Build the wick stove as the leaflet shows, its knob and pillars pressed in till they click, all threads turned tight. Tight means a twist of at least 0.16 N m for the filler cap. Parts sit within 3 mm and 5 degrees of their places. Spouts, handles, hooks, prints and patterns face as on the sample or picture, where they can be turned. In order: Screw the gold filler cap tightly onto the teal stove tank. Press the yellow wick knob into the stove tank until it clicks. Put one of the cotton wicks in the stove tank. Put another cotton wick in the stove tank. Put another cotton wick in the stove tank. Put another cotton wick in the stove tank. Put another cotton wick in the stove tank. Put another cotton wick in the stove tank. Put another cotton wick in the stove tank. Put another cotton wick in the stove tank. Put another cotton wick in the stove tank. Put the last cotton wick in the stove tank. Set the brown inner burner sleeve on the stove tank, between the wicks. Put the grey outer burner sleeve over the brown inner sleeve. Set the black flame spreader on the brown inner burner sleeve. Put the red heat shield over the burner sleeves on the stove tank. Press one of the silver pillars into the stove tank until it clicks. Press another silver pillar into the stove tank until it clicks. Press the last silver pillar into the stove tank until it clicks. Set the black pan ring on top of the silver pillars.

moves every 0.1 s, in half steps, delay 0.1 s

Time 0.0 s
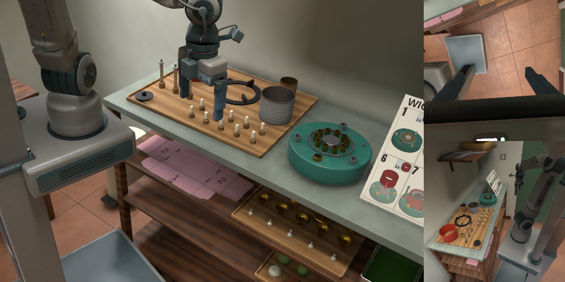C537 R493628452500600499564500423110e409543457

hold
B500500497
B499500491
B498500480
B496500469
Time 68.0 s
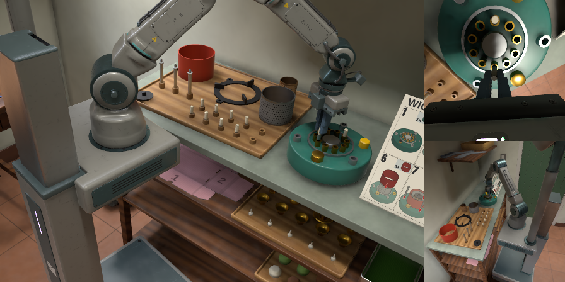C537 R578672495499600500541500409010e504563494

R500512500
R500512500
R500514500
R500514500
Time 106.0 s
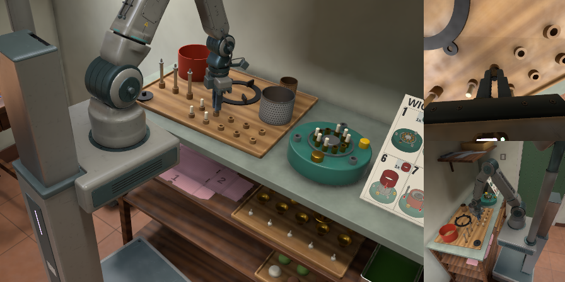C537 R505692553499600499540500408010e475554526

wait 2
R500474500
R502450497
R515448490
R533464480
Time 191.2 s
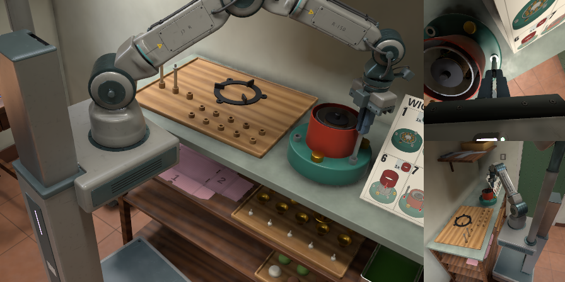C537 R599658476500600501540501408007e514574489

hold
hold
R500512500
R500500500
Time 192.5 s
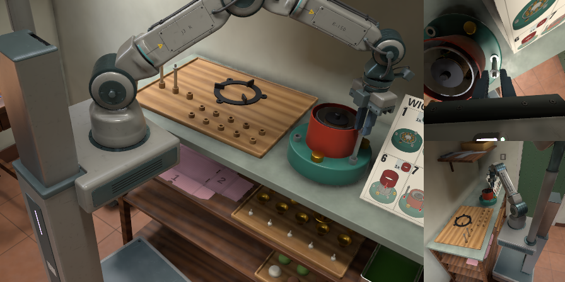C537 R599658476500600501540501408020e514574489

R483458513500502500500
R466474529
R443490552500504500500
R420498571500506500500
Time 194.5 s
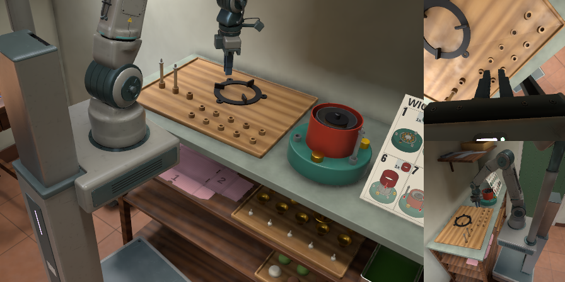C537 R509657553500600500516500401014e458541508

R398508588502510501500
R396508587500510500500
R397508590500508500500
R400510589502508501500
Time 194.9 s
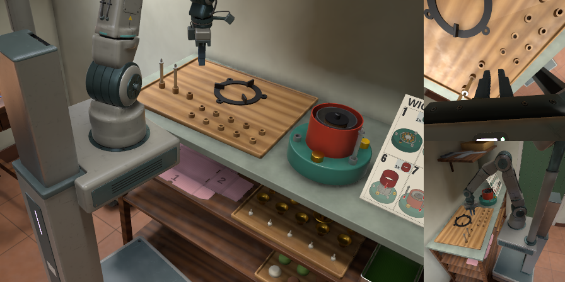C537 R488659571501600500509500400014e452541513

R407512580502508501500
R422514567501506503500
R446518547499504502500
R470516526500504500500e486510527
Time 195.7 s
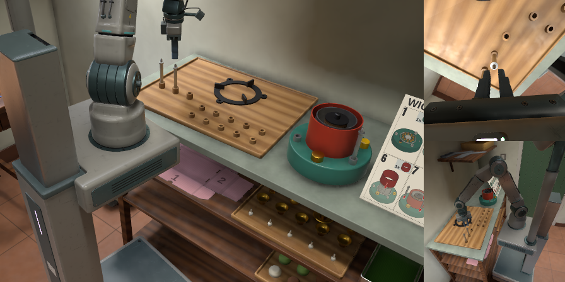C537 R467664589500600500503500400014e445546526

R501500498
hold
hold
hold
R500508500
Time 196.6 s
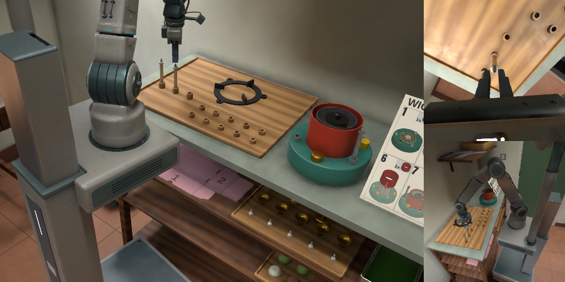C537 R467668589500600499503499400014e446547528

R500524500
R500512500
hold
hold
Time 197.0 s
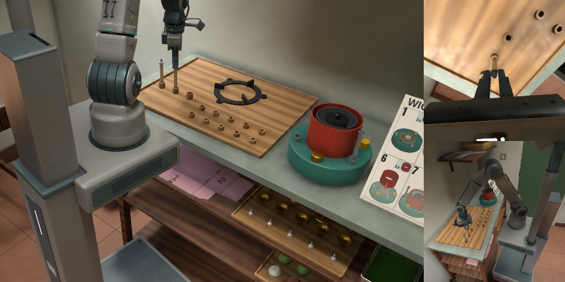C537 R467673589500600499503499400014e446549531

R498500499500498500486
hold
hold
hold
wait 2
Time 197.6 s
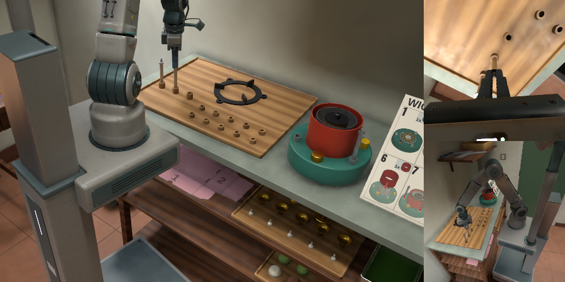C537 R467673589500600499504499400007e446549531

R501488498
R501474498
R501458498
R504454498
R517458491500502500500
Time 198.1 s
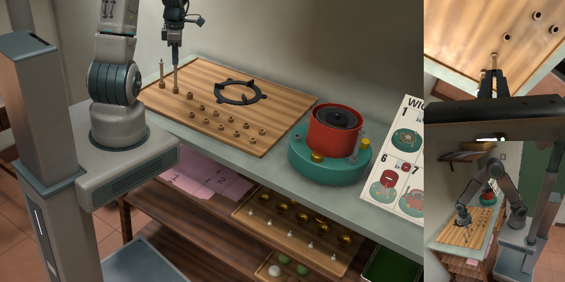C537 R467668589500600499504499400007e446547528

R537470481500504500500
R567478466500506500500
R592484453500508500500
R607486443500510500500
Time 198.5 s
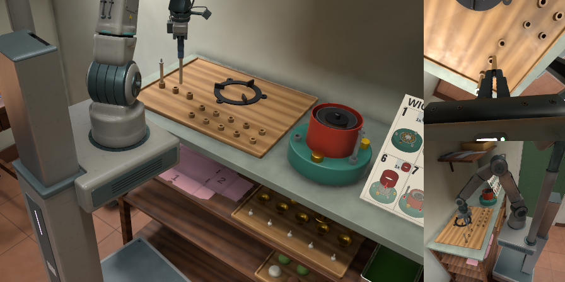C537 R474661585500600499501499400007e447545523

R614488438500510500500
R617490438498510499500
R616490439498510499500
R614490438500510500500
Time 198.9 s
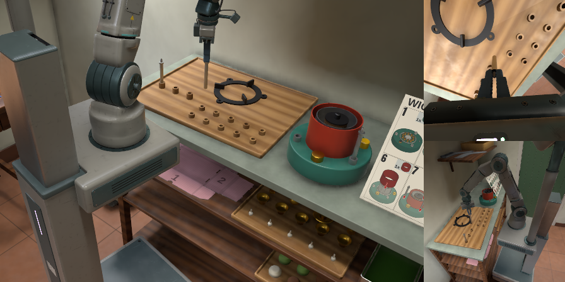C537 R498658573499600499494499400007e455544518

R614490438500510500500
R617490438500510500500
R616490439500508500500
R616490439500508500500
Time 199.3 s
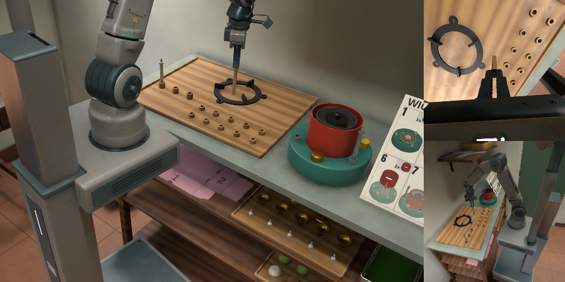C537 R522656560499600499487499401007e464546517

R614488438498510499500
R614488438499510497500
R616488439501510498500
R616490439500510500500
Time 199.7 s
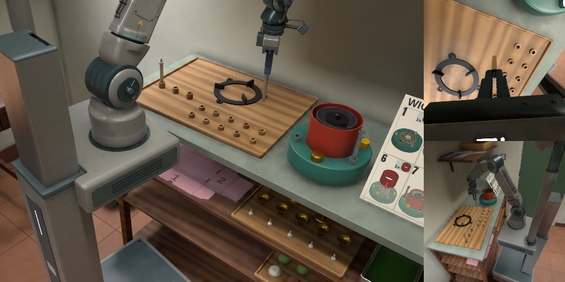C537 R546654548499600499481499402007e476550517

R616490439500510500500
R614490438500510500500
R615488437501510498500
R615490437499510497500
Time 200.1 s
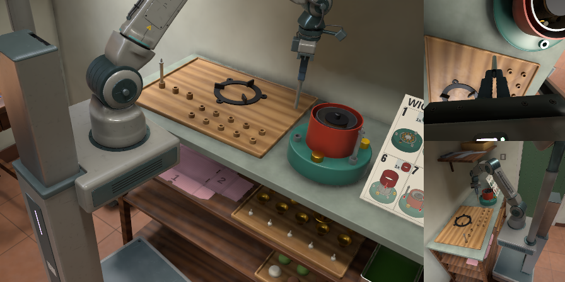C537 R570652535498600500474499404007e491559516

R613492440498510499500
R603496445500508500500
R589500453501506498500
R562504467501506498500
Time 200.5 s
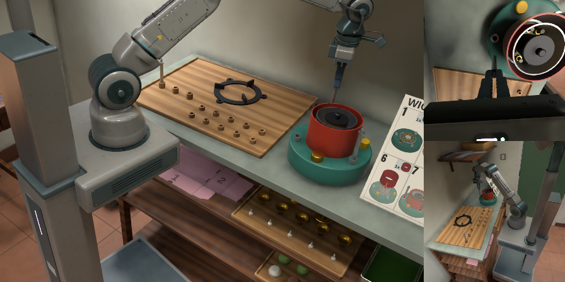C537 R594651523498600500467499405007e508573511

R534508483
R515508495
hold
hold
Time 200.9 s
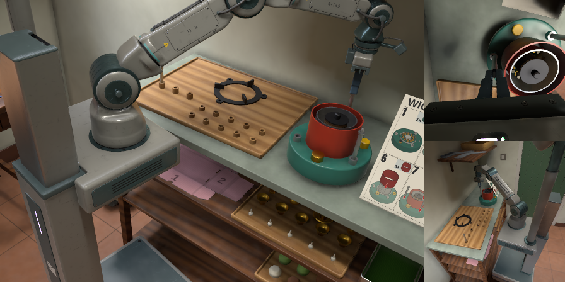C537 R603653518498600500465500406007e516582508

hold
R499500502
R498504503
R495508504499500497500
R495510504
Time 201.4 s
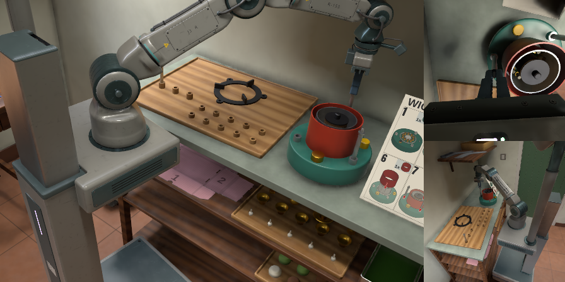C537 R603653518499600500465500406007e516582508

R496510502
R500512500
R501512498
R500512500
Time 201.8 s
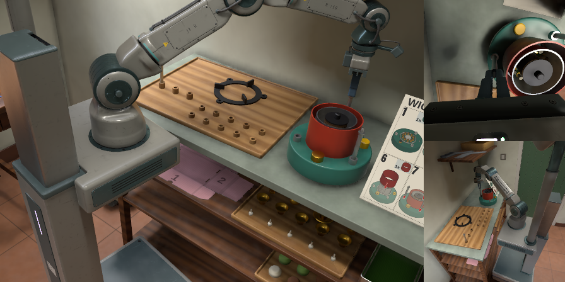C537 R602655519500600500465500406007e515581509

R500512500
R500512500
R500510500
R500510500
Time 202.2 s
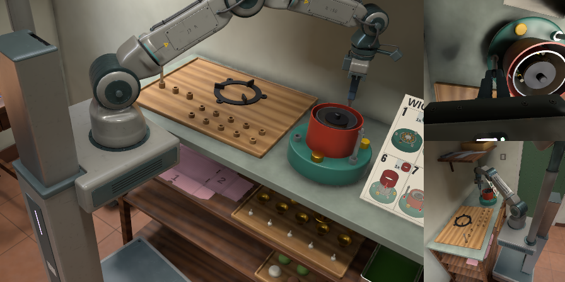C537 R602658519500600500465500406007e515582509

R500514500
R500518500
R500522500
R500526500
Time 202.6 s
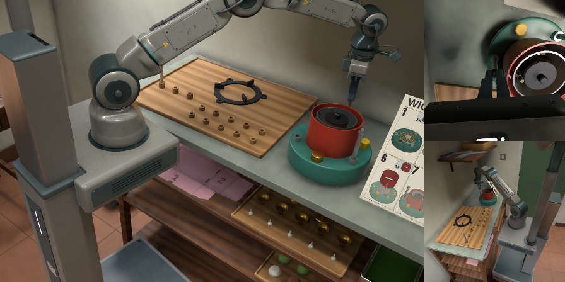C537 R602658519500600500465500406007e516582509

R500528500
hold
hold
R499510502
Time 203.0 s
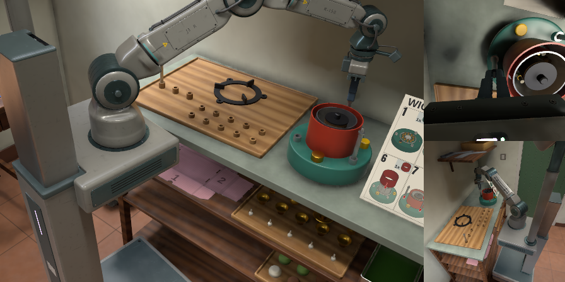C537 R602658519501600500465500406007e515582509

R499498502
R499494502
hold
hold
R500496500500500500513
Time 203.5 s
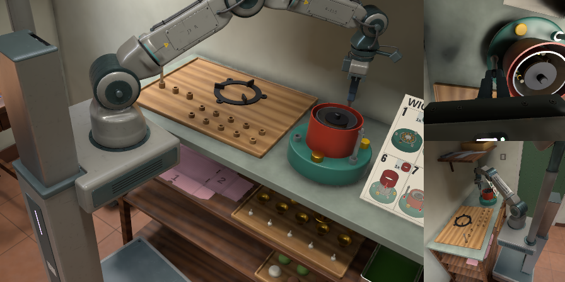C537 R602658519500600500465500406007e515582509

R500498500
hold
R498498499
R498478499
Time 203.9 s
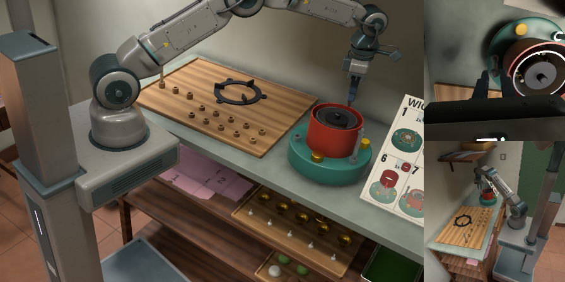C537 R602658519500600500465500406020e515582509

R496456500
R481458507500498500500
R463476519
R433490537500494500500
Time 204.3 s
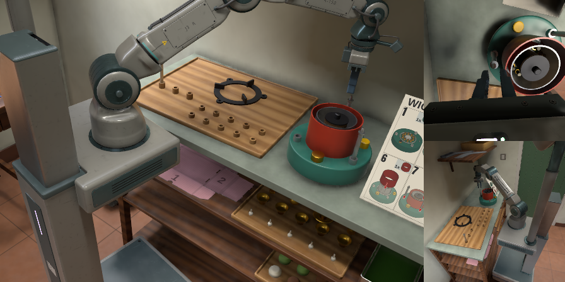C537 R600651520500600500466500406020e513579509

R409498550500492500500
R392504559500492500500
R386508562500492500494
R383510562499490502500
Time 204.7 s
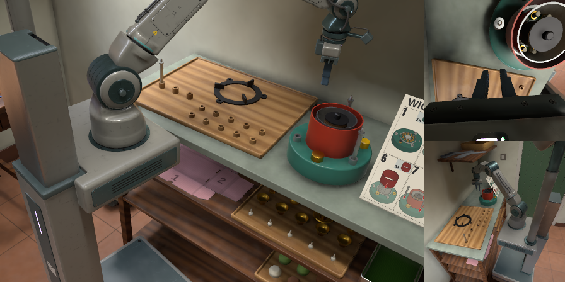C537 R581651530500600500470500405020e500565514

R383510562501490503500
R385510563502492501500
R385510563500492500500
R382510564500492500500
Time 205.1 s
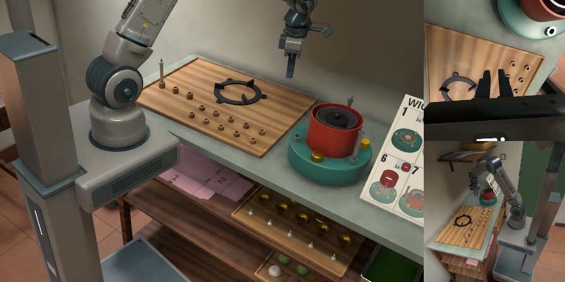C537 R556653543500600500476500403014e483554516

R382510564499492502500
R386510562499492502500
R386510562502490501500
R385510563502490501500
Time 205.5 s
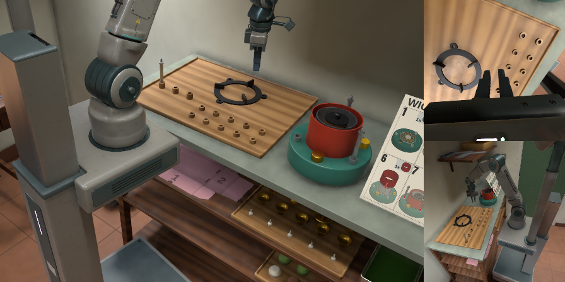C537 R532655556500600499482499402014e469548517

R383510562500492500500
R385510563500492500500
R385510563500490500500
R385508563502490501500
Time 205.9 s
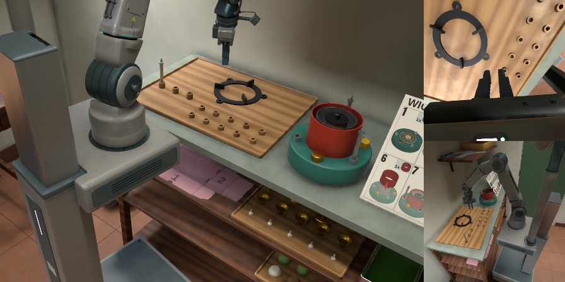C537 R507657569501600500489500401014e459544517

R383510562501492503500
R383510562499492502500
R385510563500492500500
R385510563502492501500
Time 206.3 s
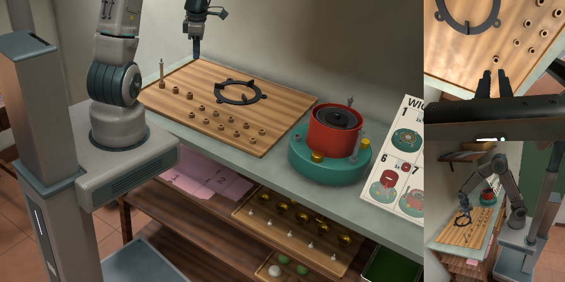C537 R483659582500600499495499400014e451544520

R386510562502492501500
R397512555500492500500e461512533
R413514548500492500500
R440518534
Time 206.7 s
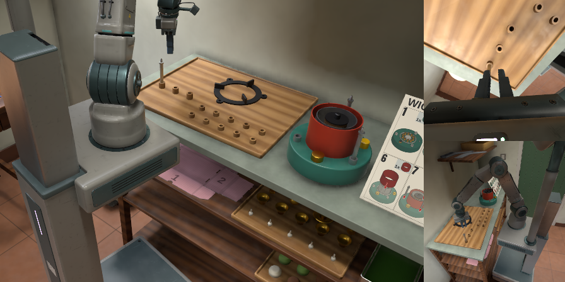C537 R460661594501600499501499400014e443546526

R467516520502498501500
R487510506
hold
hold
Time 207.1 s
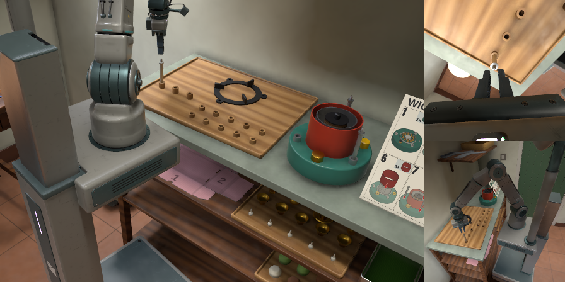C537 R453664598501600500502500400014e440548530

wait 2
R500500500
R500504500
R500512500499498502500
R500524500
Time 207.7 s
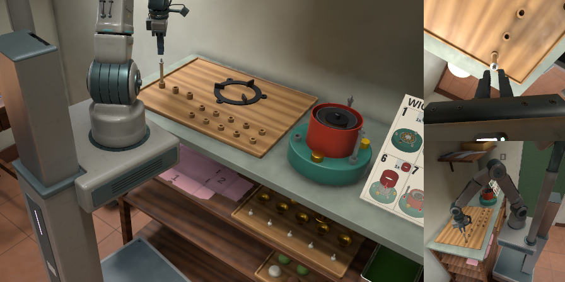C537 R453665598500600500502500400014e440548530

R502536501497500501500
R502538501497500501500
R500530500
R500516500
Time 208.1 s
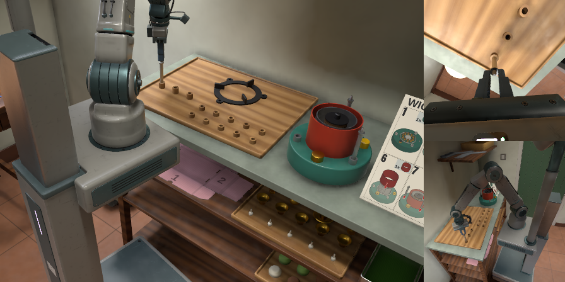C537 R454672598500600498503498400014e441551535

R501506498
hold
R500500500
R500500500500500500486
hold
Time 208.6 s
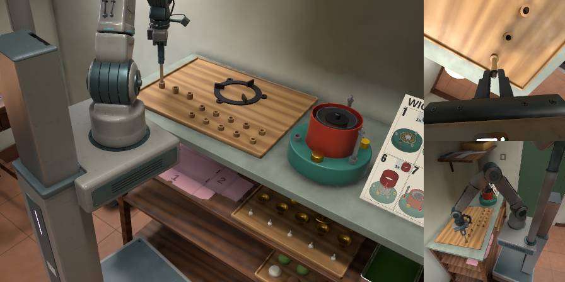C537 R454673598500600498503498400014e441552536

hold
hold
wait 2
R500488500
R500474500
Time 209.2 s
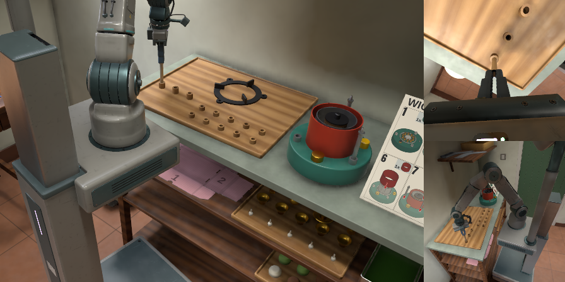C537 R454673598499600498503498400007e441552536

R499458497
R503452495
R517458484
R535470470
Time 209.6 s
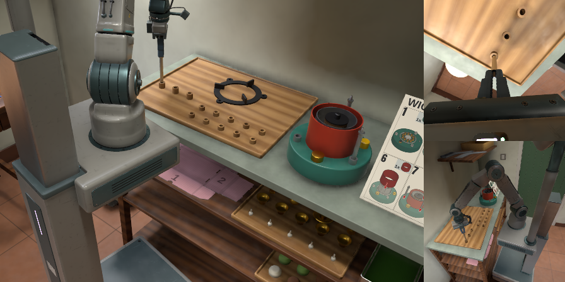C537 R454666598499600498503498400007e441549532

R561478446
R581482428
R596484415500498500500
R600488411
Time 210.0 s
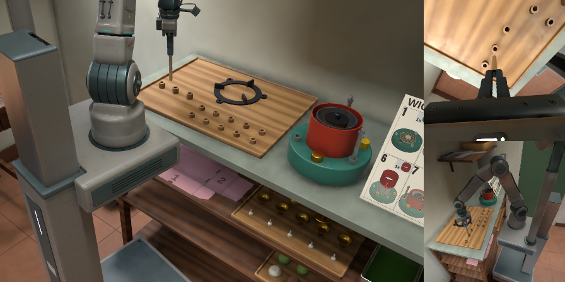C537 R465660588499600499503499400007e444544523

R603490408
R603490408
R603488408
R601488409
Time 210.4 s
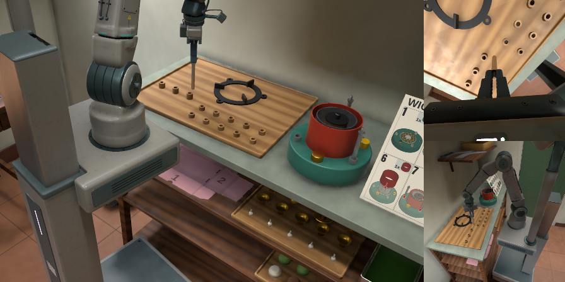C537 R486658569499600499504499400007e450541513

R601488409
R603488410500498500500
R603488410
R602488409
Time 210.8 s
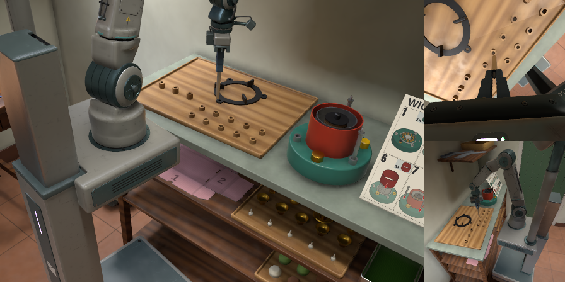C537 R508655550499600500505500400007e455540506

R602488409
R602488409
R603490408
R602488409498498499500
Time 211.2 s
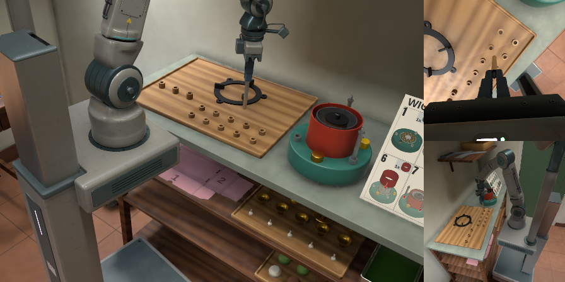C537 R529653531498600500505500400007e463541505

R602488409
R600490411
R594494419
R580498429
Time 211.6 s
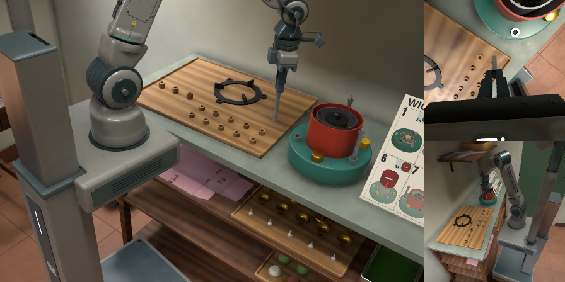C537 R551651513498600500506500400007e476546504

R556506450
R532510470
R513508489
hold
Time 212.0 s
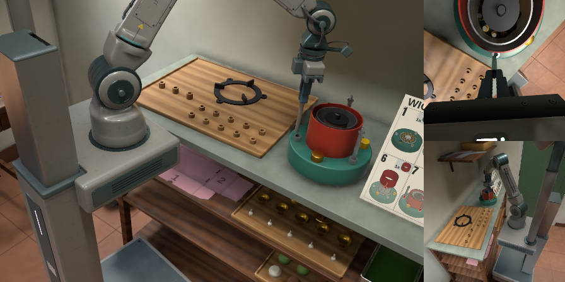C537 R563652501498600500506500400007e485550502

hold
hold
hold
R499502497
R499506497
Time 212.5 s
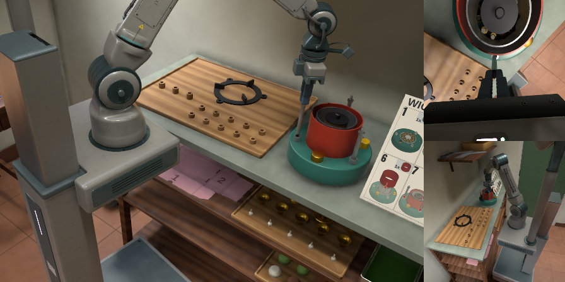C537 R564652501499600500506500400007e486551502

R499510497
R500510500
R500510500
R500512500
